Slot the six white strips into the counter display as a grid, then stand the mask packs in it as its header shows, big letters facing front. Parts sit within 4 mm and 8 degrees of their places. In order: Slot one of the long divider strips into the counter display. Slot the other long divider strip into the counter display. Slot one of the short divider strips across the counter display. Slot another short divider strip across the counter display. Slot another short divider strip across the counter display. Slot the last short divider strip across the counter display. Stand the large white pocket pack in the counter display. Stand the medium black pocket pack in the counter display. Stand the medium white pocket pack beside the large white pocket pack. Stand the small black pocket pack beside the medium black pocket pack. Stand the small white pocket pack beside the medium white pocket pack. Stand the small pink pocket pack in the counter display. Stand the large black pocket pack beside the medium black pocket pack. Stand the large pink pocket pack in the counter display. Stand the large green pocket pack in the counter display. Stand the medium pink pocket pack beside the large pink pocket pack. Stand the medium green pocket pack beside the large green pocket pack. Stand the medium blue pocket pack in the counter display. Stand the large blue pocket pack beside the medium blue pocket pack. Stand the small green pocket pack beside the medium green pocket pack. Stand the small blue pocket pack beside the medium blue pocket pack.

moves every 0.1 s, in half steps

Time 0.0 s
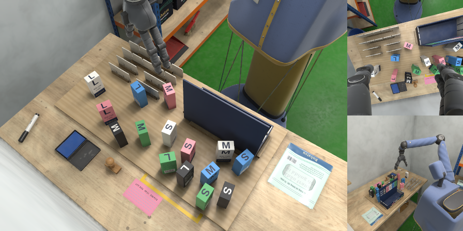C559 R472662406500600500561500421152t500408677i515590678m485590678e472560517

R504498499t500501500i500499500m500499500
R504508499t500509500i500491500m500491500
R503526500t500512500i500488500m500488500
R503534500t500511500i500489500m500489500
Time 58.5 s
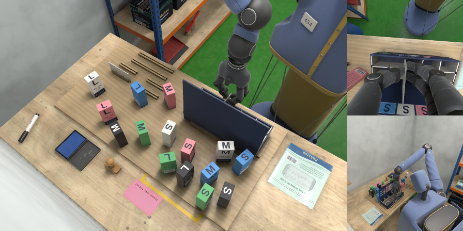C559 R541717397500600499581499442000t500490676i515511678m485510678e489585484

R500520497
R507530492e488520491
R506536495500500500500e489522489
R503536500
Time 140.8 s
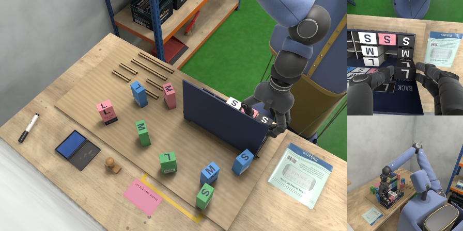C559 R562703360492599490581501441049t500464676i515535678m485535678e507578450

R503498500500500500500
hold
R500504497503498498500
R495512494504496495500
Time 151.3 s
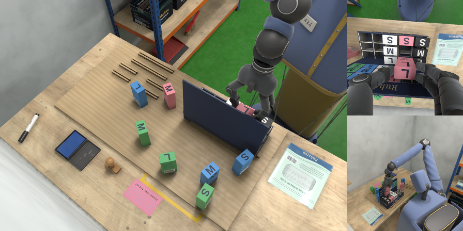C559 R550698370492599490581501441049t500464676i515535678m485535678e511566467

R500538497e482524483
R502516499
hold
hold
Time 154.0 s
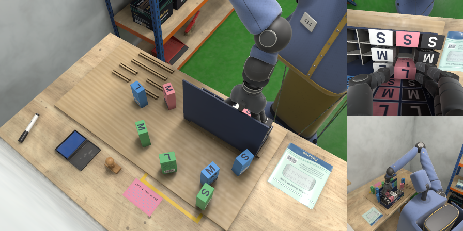C559 R548716368495599491581499442050t500463676i515535678m485535678e504577458

R504500499500500503500t500498500i500502500m500502500
Rt500497500i500503500m500503500
Rt500497500i500504500m500504500
Rt500496500i500506501m500505500
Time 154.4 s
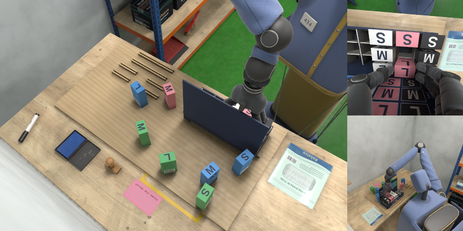C559 R549716368494599491581499442056t500460677i515537677m485539678e504576458

Ri500506501m500503500
Ri500506501
hold
R503498500i500505501
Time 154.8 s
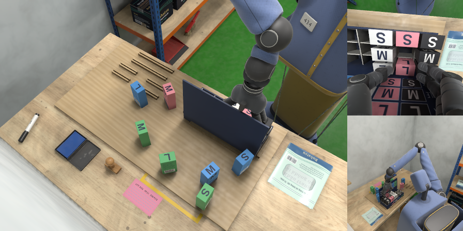C559 R549716368494599491581499442061t500457677i515541678m485541678e504576458

R503484500
R504464499t500499500i500504500m500502500
R504434499t500498500i500501500m500503500e516468528
R504404499e526454543
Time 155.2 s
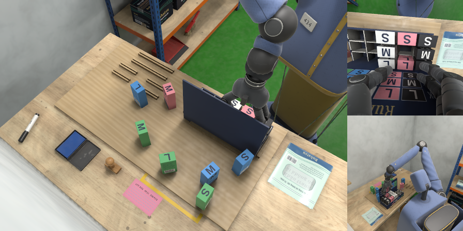C559 R548705368494599491581500442065t500456677i515545678m485542678e506572462

R504388499i500499500e529450551
R504386499t500499500e531454550
R495396494502498499500i500499500e528462539
R485418487502494499500e521474527
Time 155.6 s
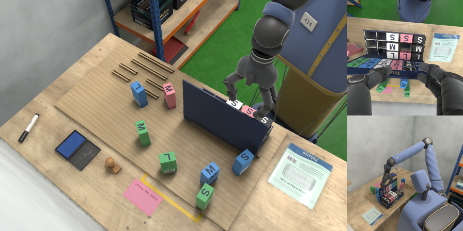C559 R547682367494599491582499443066t500455676i515544678m485543678e513561473

R456446469503486500500e512488509
R424472450503478500500e500504490
R403496443501470502500e491514479
R397516446501464502500e485520471
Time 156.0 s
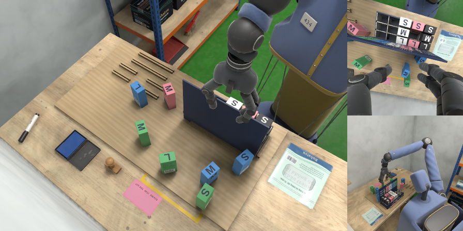C559 R530678357497600492591500460066t500455676i515544678m485543678e514561472

R396530451501462502500e483526465
R397542456501460502500e482530461
R403552459500458503500e480534458
R406562464500460503500e479538456
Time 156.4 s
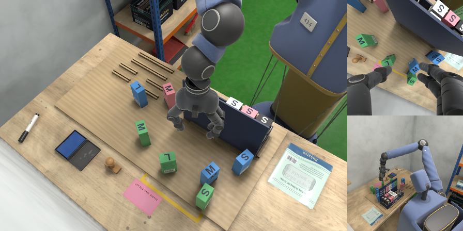C559 R507688347500600493599499490066t500455676i515544678m485543678e511567463

R411570470500462503500e458562459
R416578474500464503500e445578462
R430580481500472503500e444582467
R450574488500480503500e456570473
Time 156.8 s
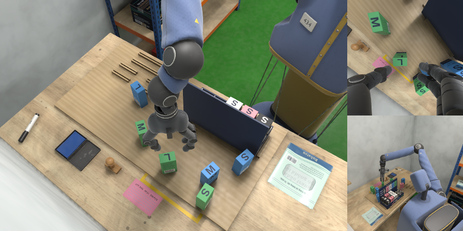C559 R489705342502600494599499514066t500455677i515544678m485543678e501581455

R472558494500486503500
R489538496500492503500e480536488
R499520498500496503500e481530495
hold
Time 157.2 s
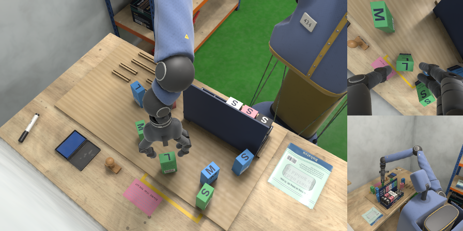C559 R486713341501600494598500520066t500455677i515544678m485543678e497589453

hold
hold
R504520499
R503540500t500504500i500495500m500496500
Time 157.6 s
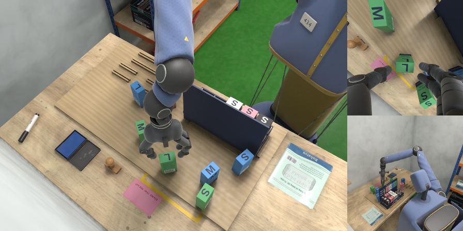C559 R486716341501600494598500520066t500455677i515544678m485543678e496590452

R502542499t500505500m500495500
R502532499t500505500i500495500m500495500
R503516500t500505500i500494500m500495500
Rt500505500i500494500m500495500
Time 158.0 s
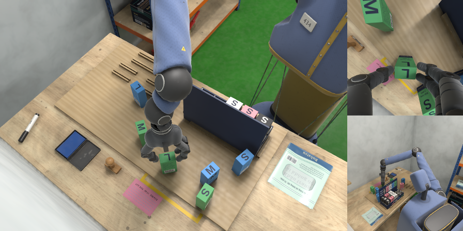C559 R486722341501600494598500520054t500461677i515538679m485538678e494594451

Rt500505500i500494500m500495500
R504496499500498500500t500501500i500499500m500495500
Rt500503499i500498499m500498499
Rt500506499i500495499m500497499
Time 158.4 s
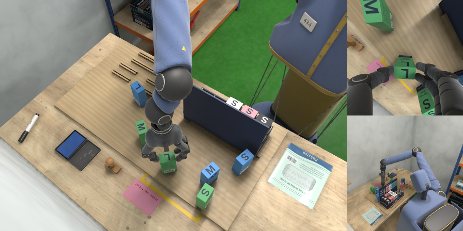C559 R486722341501600494598500520051t500462677i515536678m485535678e494594451

R503494500t500509498i500493498m500495498
R503474500498504501500
R505450504498506501500t500509498m500494499
R509418515500510500500e514462525
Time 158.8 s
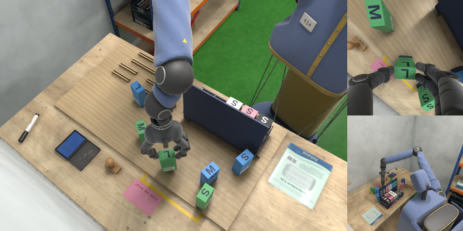C559 R486715342501600493599500517049t500463676i515535678m485535678e494592453

R514394525499516498500e519448538
R518386537499520498500m500494499e518448549
R521388547500522500500e517450558
R526390553500524500500e516452563
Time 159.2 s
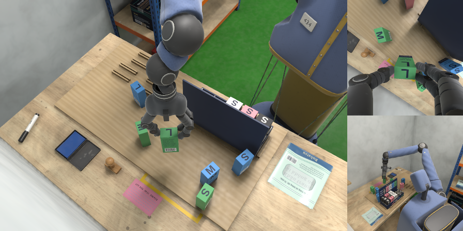C559 R490690351500600491600501501049t500464676i515535678m485535678e499579466

R530394558499528498500e517456568
R532398564499528498500e519458571
R535400569500528500500e519460571
R541404572500530500500e519462574
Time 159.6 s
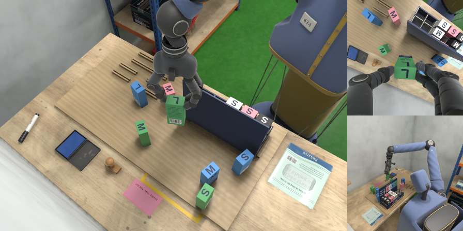C559 R496668366497599489598501479049t500464676i515535678m485535678e503569484

R544412577502530499500e522466577
R548422584502528499500e521472580
R551434589500528500500e519480584
R555462591500526500500e521480585
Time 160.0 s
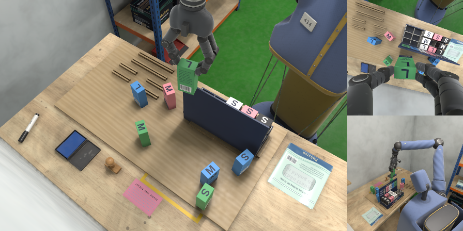C559 R506652385494599489591501458049t500464676i515535678m485535678e508562503

R556496586502524499500e513492579
R547546567502522499500e488518553
R533590546502520499500e464538528
R517612522502516499500e453546501
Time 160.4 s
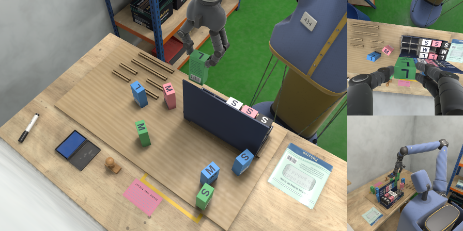C559 R514665398492599490583501444049t500464676i515535678m485535678e506564516

R506620505502512499500e449550484
R502620496500508500500e449552474
R499614493e451552470
R498598491e458550472
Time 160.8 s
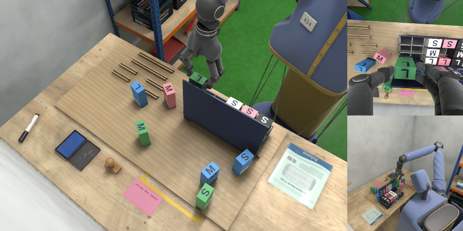C559 R514692398492599491580501440049t500464676i515535678m485535678e496574509

R497580492e464544477
R498554494e475532484
R502532496e484522492
R502514499e490514500
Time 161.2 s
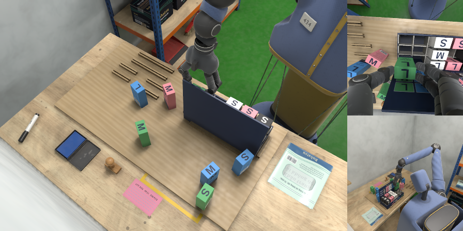C559 R513703396492599490580501440049t500464676i515535678m485535678e491581504

hold
hold
hold
R502506496
R499514493503500500500
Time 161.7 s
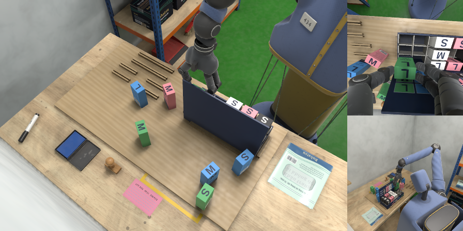C559 R513704396492599490580501440049t500464676i515535678m485535678e491581503

R499518496
R502518499
R503526500
R503534500e486520488
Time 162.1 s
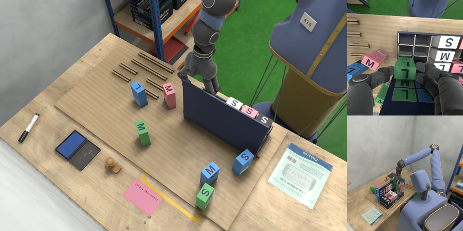C559 R512709396492599491580501440049t500464676i515535678m485535678e489584500

R503544498500500500500e485524484
R502548496e482528483
R502540499
R503524500500500500500
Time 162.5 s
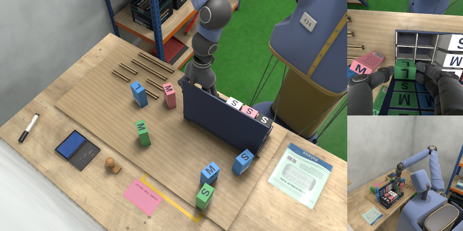C559 R512719395492599492580501440049t500464676i515535678m485535678e486589496

R503510500
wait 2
Rt500506498i500495499m500495499
Rt500502500i500498500m500498500
Rt500499500i500501500m500501500
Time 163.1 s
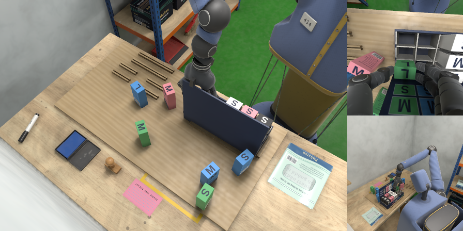C559 R512721395492599492580501440050t500463676i515535678m485535678e485590496

Rt500498500i500502500m500502500
Rt500497500i500504500m500504500
Rt500496500i500504500m500504500
Rm500504500
hold
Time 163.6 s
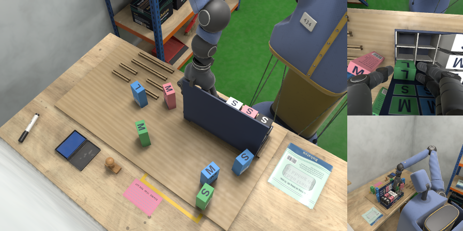C559 R512721395492599492580501440059t500458677i515539678m485540678e485590496

hold
R504496499i500501500
R503494500500498500500
R501486504502488499500
R499476508502474499500t500497500i500503500m500503500
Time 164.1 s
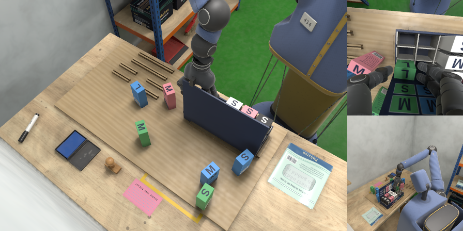C559 R512720396493599492583501444060t500458677i515540678m485541678e485589497

R493468513502458499500e505490539
R489464519502446499500i500503500e508488547
R486464521503440500500
R484468522503436500500
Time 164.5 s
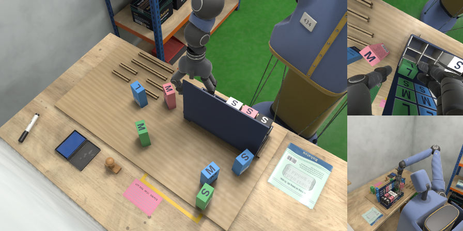C559 R509713400497600491598501479065t500455677i515543678m485543678e487587506

R483472518504436499500e506494534
R483476518504436499500e508490524
R484476515503436500500e509488521
R484478515504436502500e508488517
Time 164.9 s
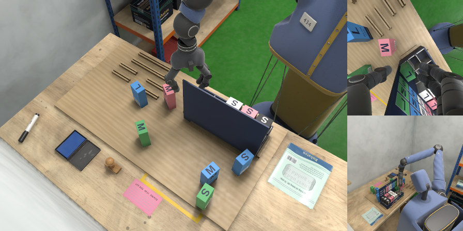C559 R504707404502600493596500529066t500455677i515543678m485543678e489584513

R482480516504434502500e497508515
R480480513502436503500e488522517
R477484513502436503500e494510512
R475486514502436503500e505492506
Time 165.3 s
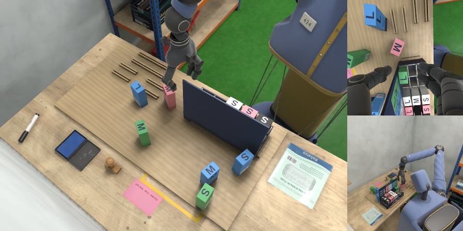C559 R499704407503600496570500571066t500455677i515543678m485543678e489585516

R477486513502436503500e508488504
R476490511502436503500e508490501
R473500511502436503500e502498499
R469506509502436503500e482524503
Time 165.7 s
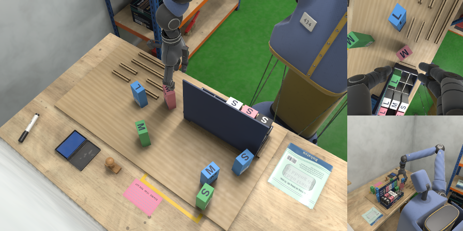C559 R493703410503600499527500596066t500455677i515543678m485543678e491583516

R471516508501436504500e478532502
R476526506500438503500e486520495
R487528503500446503500e492510493
R494530499501456504500
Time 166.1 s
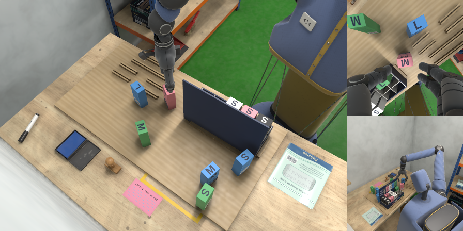C559 R487708411501600500481500598066t500455677i515543678m485543678e488587516

R499524498500468503500e486520495
R502516499498480501500e482526503
Re488520504
hold
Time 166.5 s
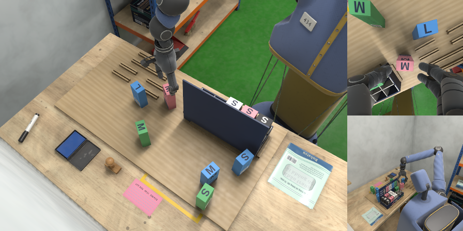C559 R486712411500600500465500594066t500455677i515543678m485543678e485590515

R504498499
R504498499
R503502500
R503518500
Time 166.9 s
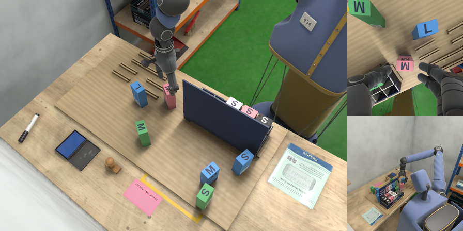C559 R486713411500600500465500594066t500455677i515543678m485543678e485590515

R502536499501498502500t500504500i500496500m500496500
R500538497t500505500i500495500m500495500
R503530498t500505500i500495500
R504516499t500505500i500495500m500495500
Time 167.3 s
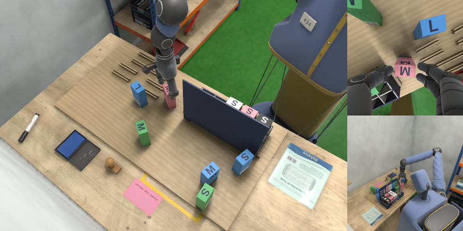C559 R486721411500600501464499593058t500459677i515539678m485540678e483594512

Rt500505500i500495500m500495500
Rt500505500i500495500m500495500
Rt500501500i500495500m500495500
Rt500503500i500498500m500499500
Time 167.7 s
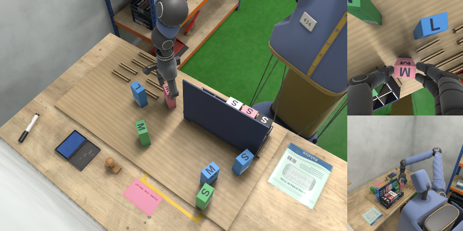C559 R486722411500600501464499593051t500462677i515535678m485535678e482595512

Rt500506498i500497499m500497499
R503492500500502500500t500510498i500496499m500496499
R503472500500508500500t500509498i500495499m500495499
R504448499500520500500i500493499m500493499e512480516
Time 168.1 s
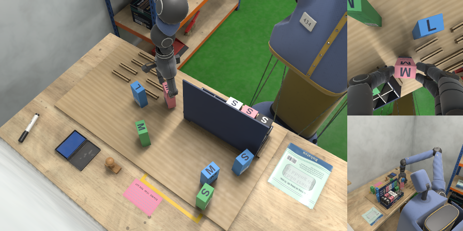C559 R486718411500600501469499595049t500464676i515536678m485536678e483594513

R513418500500536500500e522466518
R523394500500552500500e527462522
R534392499500560500500e527462519
R543404497502564499500e524466512
